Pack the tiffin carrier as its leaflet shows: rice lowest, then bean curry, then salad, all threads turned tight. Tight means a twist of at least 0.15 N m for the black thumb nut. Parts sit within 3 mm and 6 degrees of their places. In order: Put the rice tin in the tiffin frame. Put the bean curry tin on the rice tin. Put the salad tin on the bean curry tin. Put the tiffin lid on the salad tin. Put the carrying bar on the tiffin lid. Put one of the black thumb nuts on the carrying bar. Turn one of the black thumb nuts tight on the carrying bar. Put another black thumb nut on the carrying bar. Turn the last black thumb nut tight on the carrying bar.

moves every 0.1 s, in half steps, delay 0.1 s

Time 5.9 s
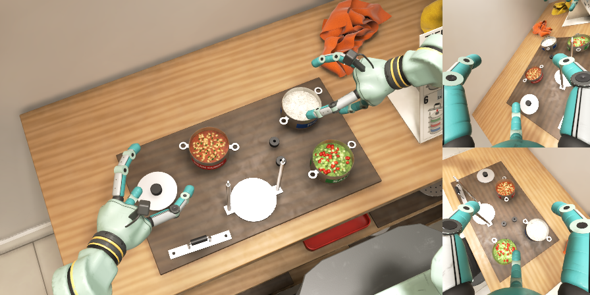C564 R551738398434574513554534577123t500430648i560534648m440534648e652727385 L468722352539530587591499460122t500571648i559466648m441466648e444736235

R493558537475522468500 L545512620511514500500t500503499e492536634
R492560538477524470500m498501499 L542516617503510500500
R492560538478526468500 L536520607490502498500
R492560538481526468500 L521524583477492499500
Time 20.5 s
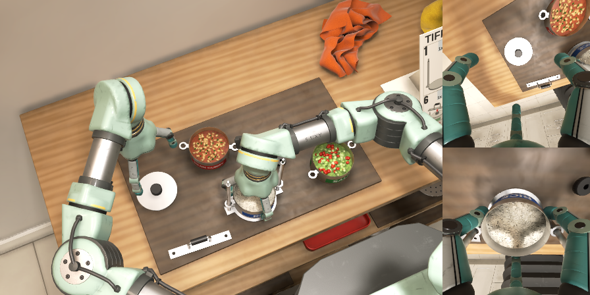C564 R515788362499600500599501488094t500444647i548527647m453527646e584729377 L454751369500600500588500547129t500573647i563464647m437464647e445707300

hold
R501500499t500505500i493497500m506496500
Rt500500501i500500501m501500500
Rt500498500i501501500m499501500
Rt500497500i502501500m498501500
Rt500496499i503501499m497502500
R503494497t500493500i507503500m492504500
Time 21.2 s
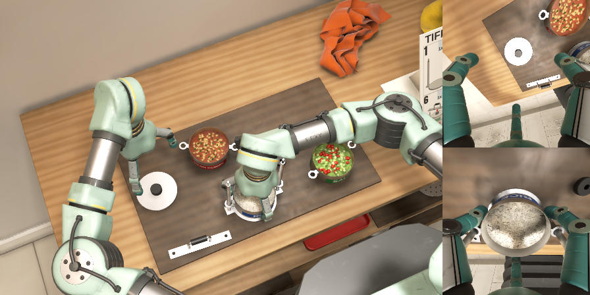C564 R515789362499600500599501488099t500441647i550529647m451528646e584729377 L454751369500600500588500547129t500573647i563464647m437464647e445707300

R504478499t500485500i513507500m486508500
R504456499t500488500i511507500 L506498500
R503424500 L517506506
R501400499 L531518518
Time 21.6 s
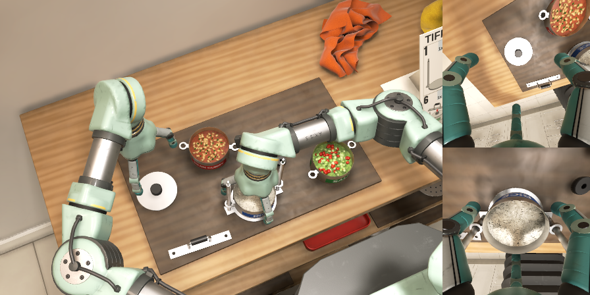C564 R515785362499600500599501488128t500427647i562535647m438536647e584725378 L454751369500600500588500547129t500573647i563464647m437464647e445707300

R501380499 L550532532
R503372497e491420508 L568544546
R504368499t500501500 L581554556
R508370500 L588558560
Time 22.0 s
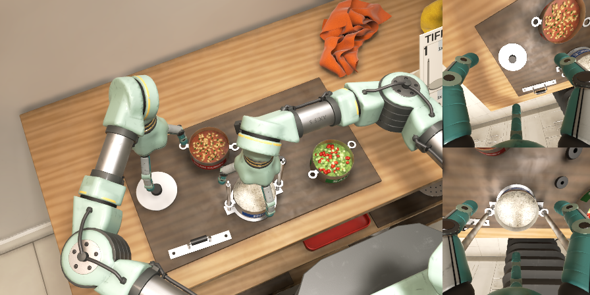C564 R515765362499600500599501488130t500426647i563536647m437536646e583711380 L463758375500600500588500547129t500573647i563464647m437464647e450712308

R529386511499496499500 L589562562500500500500
R557408523499492499500 L589560559
R588442538499490499500 L586558556e562522568
R608476547500488500500 L581552553e561520561
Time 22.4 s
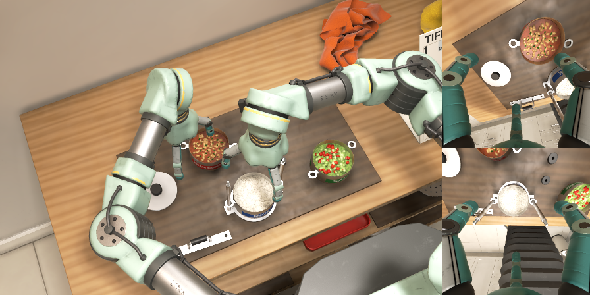C564 R522746365500600500600500492129t500427647i563536647m437536646e589699384 L479770387500600500588500547129t500573647i563464647m437464647e460718320

R613510550500486500500 L565540543500500500500e553516547
R611536549500486500500 L547528529e543516536
R599560544499486499500 L525514515e526512519
R591580538500486497500
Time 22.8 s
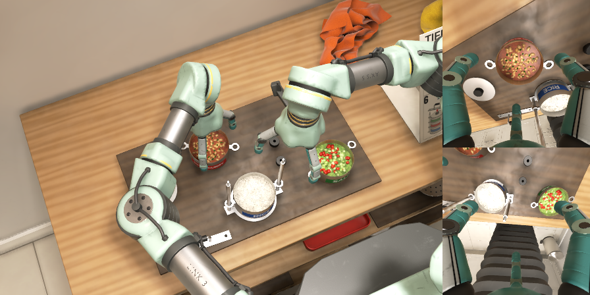C564 R539749373499600500600501499129t500427647i563536647m437536646e609702390 L488776393500600499588500547129t500573647i563464647m437464647e467720326

R583590535500486497500
R578594533500486497500
R574590532500486500500e579562499
R570586530500488500500
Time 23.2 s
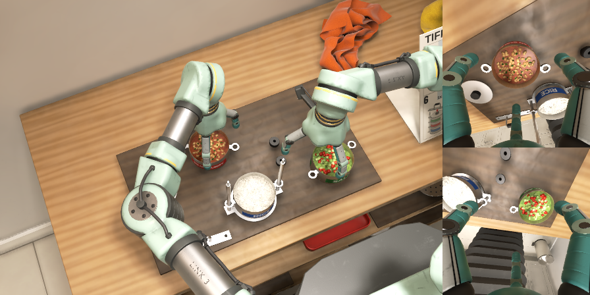C564 R553764379500600500600500507129t500427647i563536647m437536646e624712391 L488776394500600499588500547129t500573647i563464647m437464647e467720326

R557568523500490500500
R542548515
R522526506500496500500
hold
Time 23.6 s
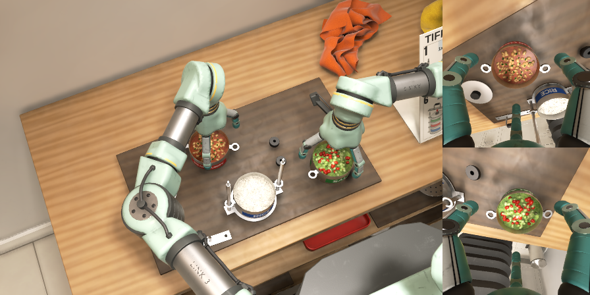C564 R563776384500600499599500513129t500427647i563536647m437536646e633718391 L488776394500600499588500547129t500573647i563464647m437464647e467720326

hold
hold
hold
hold
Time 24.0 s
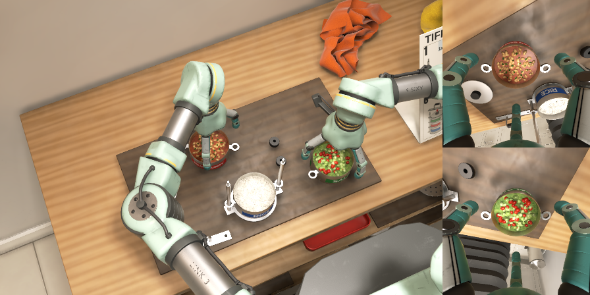C564 R563777384500600499599500513129t500427647i563536647m437536646e633718390 L488776394500600499588500547129t500573647i563464647m437464647e467720326

hold
L502496496
R499496499 L503494494
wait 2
R500498497
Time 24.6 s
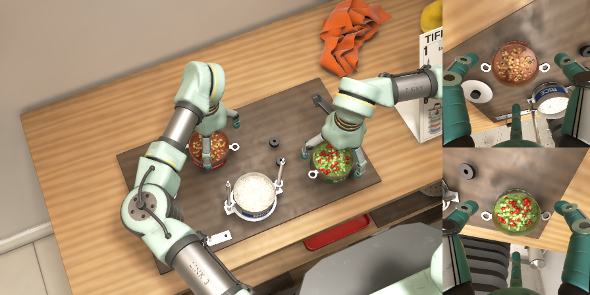C564 R563777384500600499599500513129t500427647i563536647m437536646e633718390 L489776393500600499588500547129t500573647i563464647m437464647e467720326

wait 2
L499514499501502501500t500493500i497502500m503502500
L499532499
L499552499t500495500i497502500m503502500
L499558499i497501500m503502500
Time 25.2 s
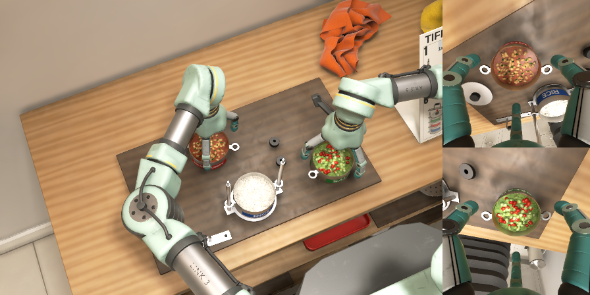C564 R563777384500600499599500513129t500427647i563536647m437536646e633718390 L488781393500600500589500546120t500567647i560466647m440466647e468723326

L500554497i497501500m503502500
L501544499t500499500i497502500m503502500
L501526499t500498500i497502500m503501500
L501512499t500497500i497502500m503502500
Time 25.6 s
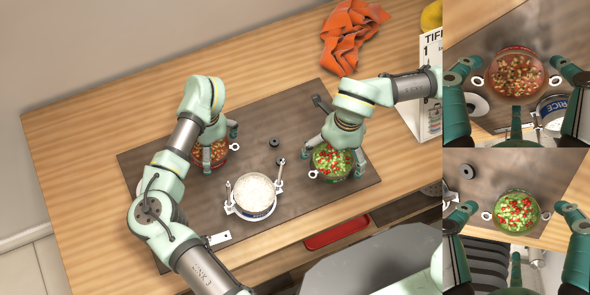C564 R563777384500600499599500513129t500427647i563536647m437536646e633718390 L488790394500600500589500546113t500565647i556468647m444468647e469728325

Lt500497500i497502500m503502500
Lt500497500i497502500m503502500
Li497502500m503502500
Lt500497500i496502500m504502500
Lt500497500
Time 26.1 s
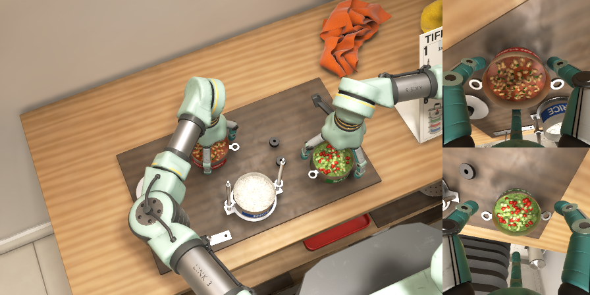C564 R563777384500600499599500513129t500427647i563536647m437536646e633718390 L488790394500600500589500546105t500561647i552470647m448470647e469728325

Lt500497500i496502500m504502500
Lt500497500i496502500m504502500
Lt500497500m500499500
Lt500497500i496502500m499499500
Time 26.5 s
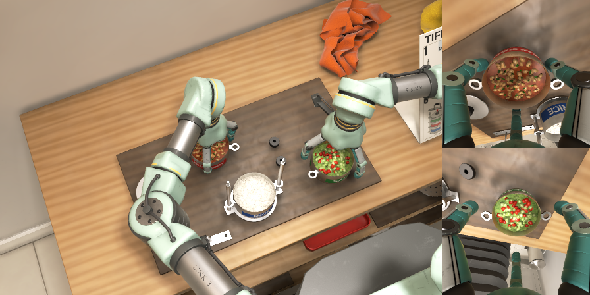C564 R563777384500600499599500513129t500427647i563536647m437536646e633718390 L488790394500600500589500546098t500557647i549472647m450471647e469728325

Lt500497500i501500500
Lt500501500i499500500m501500500
Lt500497500i494503500m506504500
Lt500493500i488507500m511507500
Lt500490500i486508499m514508500
hold
Lm513507499
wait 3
L502478496500498500500
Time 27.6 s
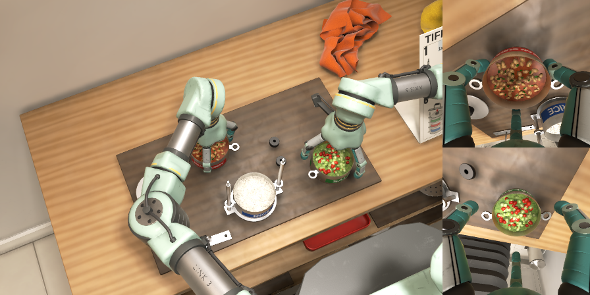C564 R563777384500600499599500513129t500427647i563536647m437536646e633718390 L488790394500600500589500546094t500555647i547473647m452472647e469728325

L503454494500494500500
L504418493500488500500
L506390492501486501500e489446505
L507372490501482501500
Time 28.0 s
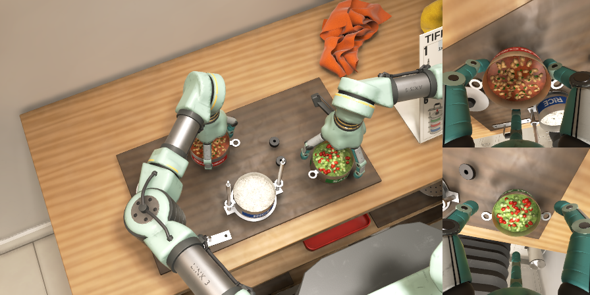C564 R563777384500600499599500513129t500427647i563536647m437536646e633718390 L489780393500600500586500551094t500556647i547473647m452472647e467722325

L509366489500482500500
L509364489500482500500
L510366488500482500500
L516368482500480500500
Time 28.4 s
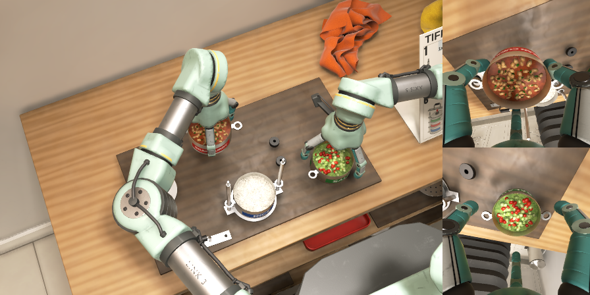C564 R563777384500600499599500513129t500427647i563536647m437536646e633718390 L490755391499600501579500561094t500556647i547473647m452472647e465709326

L525376471499478499500
L544402447499478499500
L563434424500478500500
L576466406499480501500e481490480
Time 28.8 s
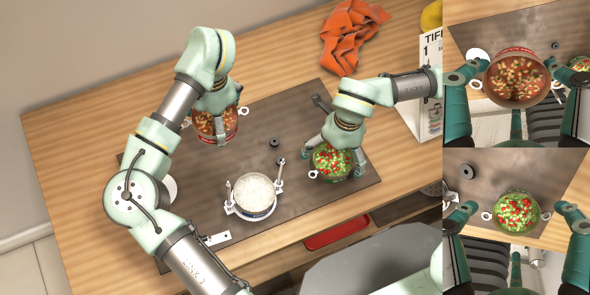C564 R563777384500600499599500513129t500427647i563536647m437536646e633718391 L498739382500600501571500571094t500556647i547473647m452472647e463699324

L580484399499480501500e483496483
L580496402499482499500e493506493
L576504409499484499500e497522500
L560510429499488499500e503528503
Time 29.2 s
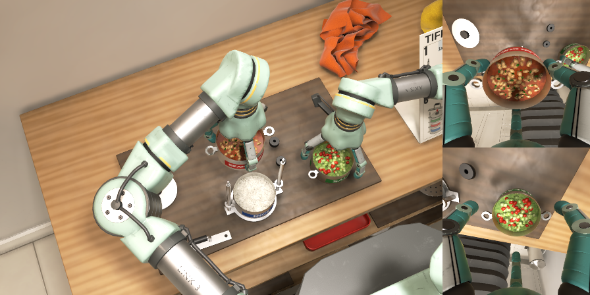C564 R563777384500600499599500513129t500427647i563536647m437536646e633719391 L511739366499600500563500578094t500556647i547473647m452472647e461700322

L539514451499492499500e501524504
Re497504500 L522516474e501516501
Le500502500
hold
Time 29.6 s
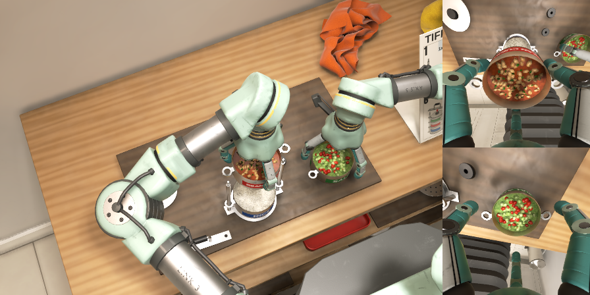C564 R563777384500600499599500513129t500427647i563536647m437536646e633718390 L515741362500600500561500579094t500556647i547473647m452472647e461702322

hold
hold
L502514496
L502532496
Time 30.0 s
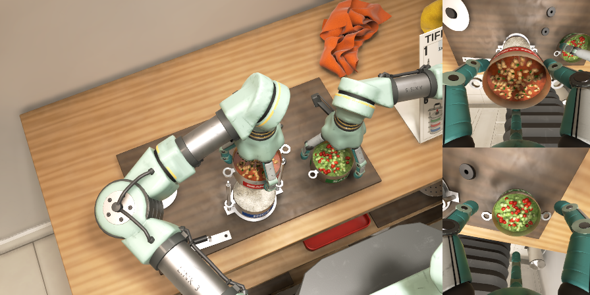C564 R563777384500600499599500513129t500427647i563536647m437536646e632718391 L515743362500600500561500579094t500556647i547473647m452472647e461702322

L502552496
L500556497
L500554497
L500544497
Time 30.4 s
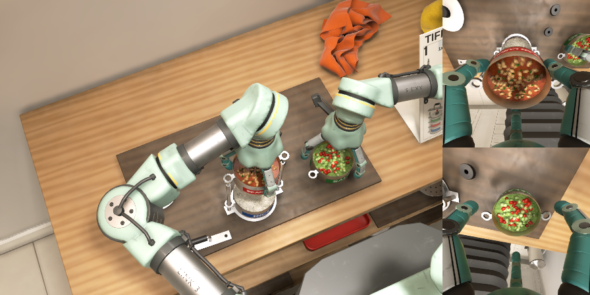C564 R563777384500600499599500513129t500427647i563536647m437536646e633718391 L515752362500600500561500579094t500556647i547473647m452472647e460709321

L501526499
L501510499
hold
hold
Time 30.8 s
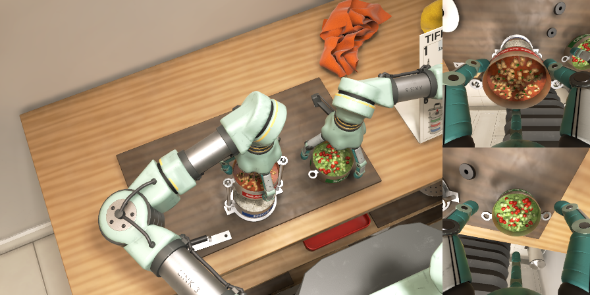C564 R563777384500600499599500513129t500427647i563536647m437536646e633718391 L515756362500600500561500579094t500556647i547473647m452472647e460712321

hold
L501498499
L501500499
L500504497
L502506496
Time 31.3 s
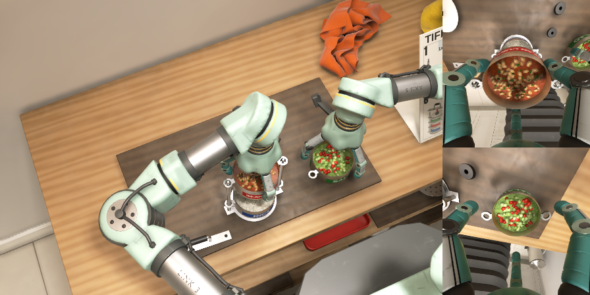C564 R563777384500600499599500513129t500427647i563536647m437536646e633718391 L515757362500600500561500579094t500556647i547473647m452472647e460712321

L502508496
L503508497
hold
hold
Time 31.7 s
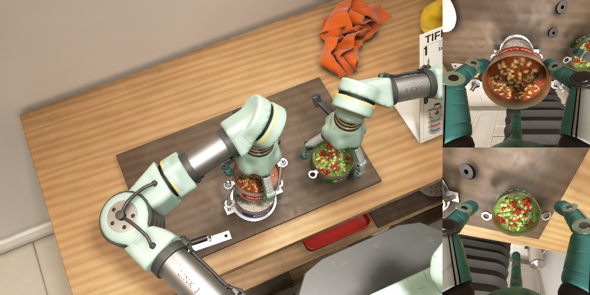C564 R563777384500600499599500513129t500427647i563536647m437536646e633718391 L515759362500600500561500579094t500556647i547473647m452472647e460714320

hold
hold
L500516497
L500540497e506538497
L500564497
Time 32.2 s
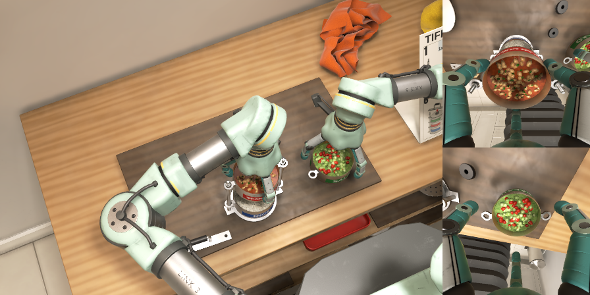C564 R563777384500600499599500513129t500427647i563536647m437536646e633718391 L515762362500600500561500579094t500556647i547473647m452472647e460716320

L500574497
L500566497
L500552497
L501534499
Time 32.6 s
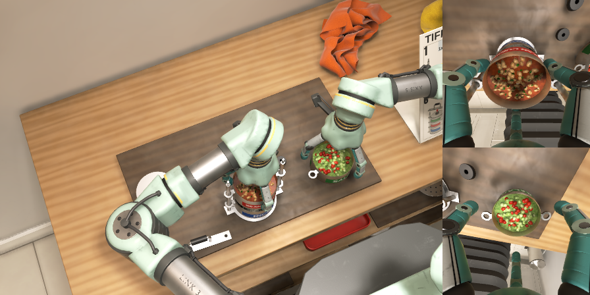C564 R563777384500600499599500513129t500427647i563536647m437536646e633718390 L514774362500600499561500579094t500556647i547473647m452472647e461725318

L501522499
hold
hold
hold
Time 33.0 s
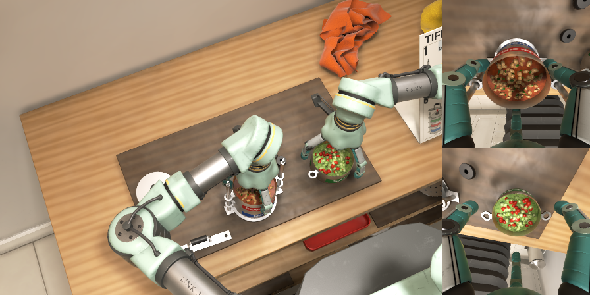C564 R563777384500600499599500513129t500427647i563536647m437536646e633718390 L515777362500600500561500579094t500556647i547473647m452472647e461727318

R501514499t500504500i496498500m504498500
R501530499503500500500t500505500i496497500m505497500
R503548497i496497500
R503554497t500502500i496497500m505497500 Lt500491499m512508499
R502554496t500502500i495498500m505497500
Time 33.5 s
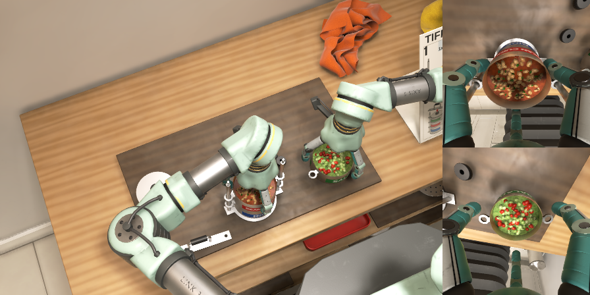C564 R563782384500600500599500513119t500432647i559534647m441534646e633722390 L515777362500600500561500579094t500556647i547473647m452472647e461727318

R500544497t500502500i495498500m505497500
R500526497t500503500i495498500m505497500
Rt500503500i496497500m505497500
Rt500504500i496497500m505497500 L503498497500498500500
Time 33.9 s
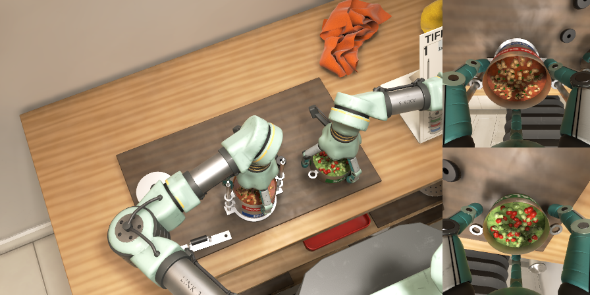C564 R563790384500600501599500513107t500436647i552530646m448530646e633726389 L514777362500600500561500579094t500556647i547473647m451473647e461727318

Rt500504500i496497500m505497500
Rt500504500i495497500m505497500
Rt500504500i495497500m501500500
Rt500504500i499500500
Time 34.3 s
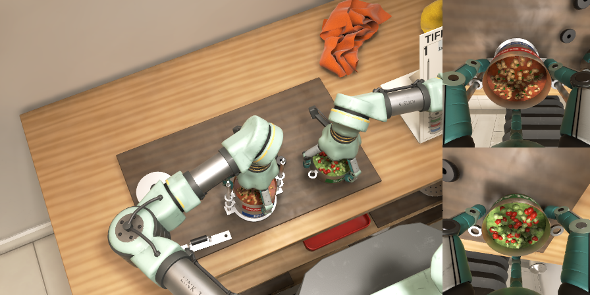C564 R563790384500600501599500513098t500441647i549528646m451528646e633726389 L515777362500600500560500580094t500556647i547473647m452473647e461727318

Rt500504500
Rt500504500
Rt500502500i495497500m505497500
Rt500506500i489494500m510494500
Rt500510500i484491499m515491499
hold
Ri486492499
hold
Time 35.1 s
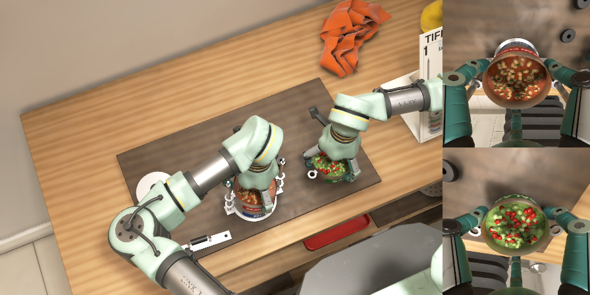C564 R563790384500600501599500513094t500443647i547527647m453527646e633726389 L515777362500600500560500580096t500557647i548473647m451472647e461727318

L500500497t500493500i491506500m509505500
Lt500498500i497502500m503502500
L500500497500502500500t500501500i501500500m499500500
Lt500502500i502499500m498499500
L501498499500500500500t500503500i503498500m497498500
Lt500504500i503498500m496498500
R500494497 L501494499500500500500t500511500i510494500m490494500
